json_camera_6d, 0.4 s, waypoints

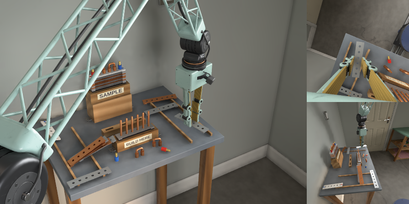R 151 65 1623, 1 84 54, -72 39 -58, 31. Base. Camera 1795, -1 -85 -53
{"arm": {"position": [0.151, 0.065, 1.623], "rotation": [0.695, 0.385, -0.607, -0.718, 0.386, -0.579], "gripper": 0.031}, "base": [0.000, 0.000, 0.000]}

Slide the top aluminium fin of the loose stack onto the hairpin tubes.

{"arm": {"position": [0.079, 0.009, 1.596], "rotation": [0.936, 0.180, -0.303, -0.352, 0.505, -0.788], "gripper": 0.022}, "base": [0.000, 0.000, 0.000]}
